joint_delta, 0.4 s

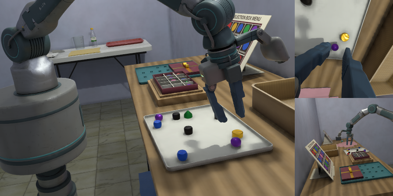R joints 58 54 67 12 50 44, 450 -608 90, 22 -6 -97, 92 -31 23, 32. Torso joints 157. Base. Camera -7 -1086 376, 39 86 -33, 89 -44 -11

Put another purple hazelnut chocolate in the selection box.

R508540479503477486500 B500500500
